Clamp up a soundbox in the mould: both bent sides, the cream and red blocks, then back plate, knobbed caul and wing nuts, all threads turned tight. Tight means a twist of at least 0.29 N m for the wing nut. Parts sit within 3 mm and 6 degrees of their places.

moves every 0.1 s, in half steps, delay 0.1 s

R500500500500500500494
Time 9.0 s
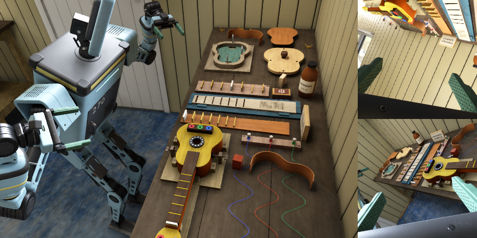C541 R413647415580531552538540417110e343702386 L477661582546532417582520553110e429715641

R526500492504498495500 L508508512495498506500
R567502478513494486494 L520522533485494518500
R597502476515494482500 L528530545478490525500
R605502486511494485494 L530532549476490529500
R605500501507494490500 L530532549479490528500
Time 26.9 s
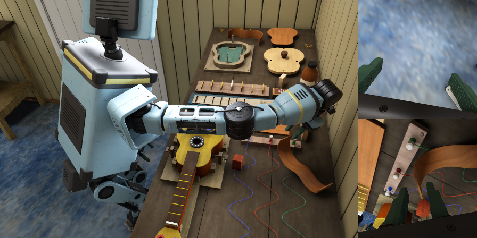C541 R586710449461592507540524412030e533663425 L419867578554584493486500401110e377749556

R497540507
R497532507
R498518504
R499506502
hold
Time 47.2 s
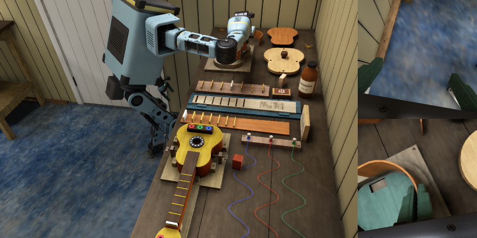C541 R579714645524587543588499453004e538669550 L450867733552584487476500403110e407749716

R500528500
R501528498498500499500
R500526500
R500524500
R500516500
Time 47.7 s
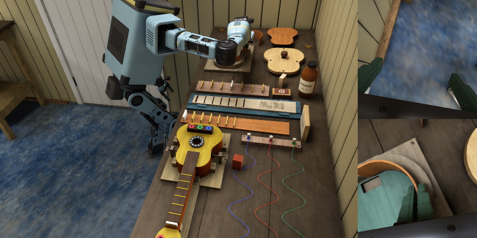C541 R579721645524588542589498454004e538671550 L450867733553584487476500403110e407749716

hold
hold
R501504498500500500517
hold
R500504500
hold
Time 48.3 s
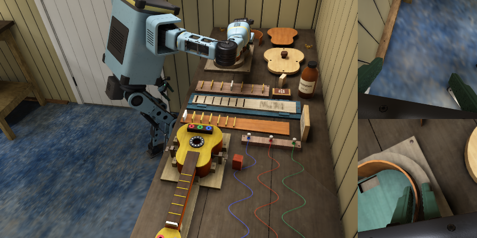C541 R579723645524588542588498453021e537672550 L450867733552584487476500403110e407749716

hold
hold
hold
R500458500e501480498
R500416500
R504402511
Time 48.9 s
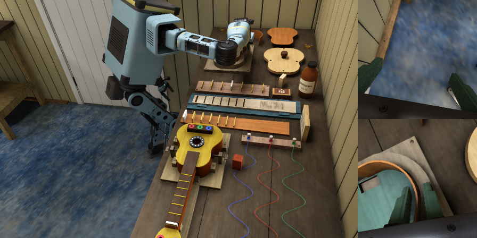C541 R579720645524588542588498453021e538671550 L450867734552584487476500403110e407750716

R507416523500504500500
R513442530500516500500
R516468533500530500500
R518486537500538500500
R520492542500538500503
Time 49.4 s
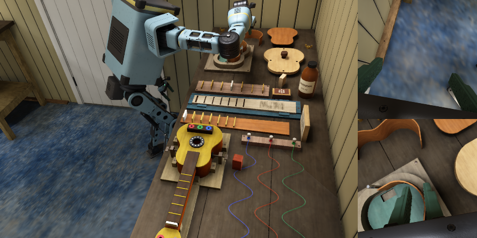C541 R581701651529587539582498443021e542665557 L450867733552584487476500403110e406750716

R523498546500538500500
R522502547500538500500e526488564
R522502547501538498500
R522500547501538498500
R522502549500538500500
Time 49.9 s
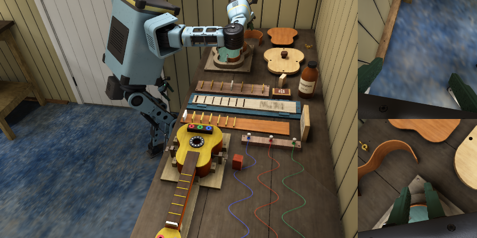C541 R587700663541587527558498418024e549663573 L450867733552584487476500403110e406750716

R522502549500538500503
R522502549500538500500
R522502547501538498500
R521502547501538498500
R520502548500538500500
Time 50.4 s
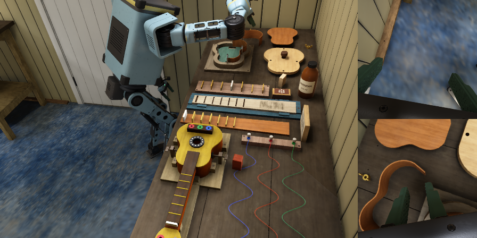C541 R593701676548587511525499403027e553662595 L450867733552584487476500403110e406750716

R520500548500538500500
R520500548501536498503
R518502548501536498500
R519504546500538500500
R518508543500538500500
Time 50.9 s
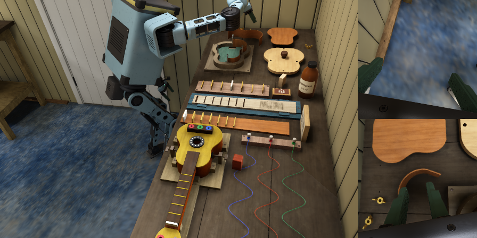C541 R598701689549587494490499400030e550661618 L450867733552584487476500403110e406750716

R516514538500536500500
R513528534501530498500
R512544532501522498497
R510566522501512498500
R506576511500504500500
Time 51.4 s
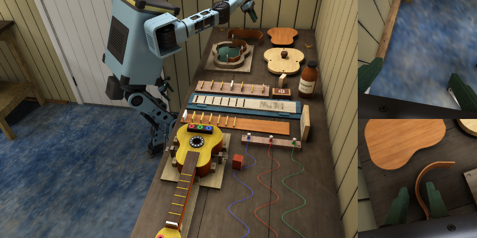C541 R602707699545587480461499408030e540663643 L450867733552584487476500403110e406750716

R503552503
R502518501
hold
hold
hold
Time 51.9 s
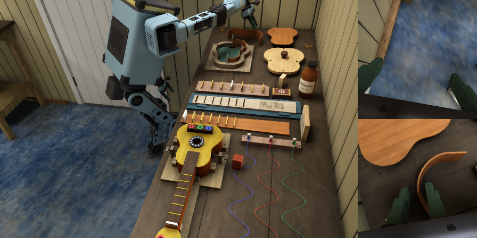C541 R603718701545587479460499409027e537668647 L450867733553584487476500403110e406750716

hold
R499524502
R500546504
R500548504
R502530501
R498516499
